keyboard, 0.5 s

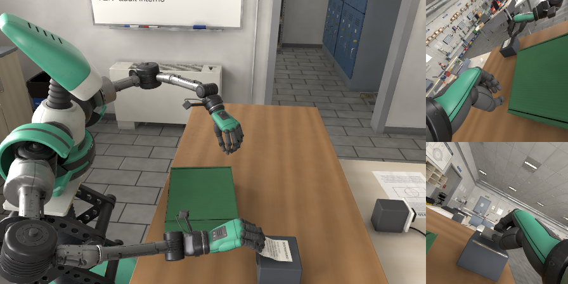R 121 685 683, 80 57 18, 58 -81 -3, 0, tips 15 43 123, 21 54 125, 4 55 125, -12 54 121, -27 53 110. L 51 629 1058, 11 98 -14, -57 18 80, 14, tips 15 -32 124, 21 -61 125, 4 -62 125, -12 -62 121, -28 -64 109. Base. Camera 1597, 0 49 87, 100 -1 0

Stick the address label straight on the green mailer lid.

R> r4
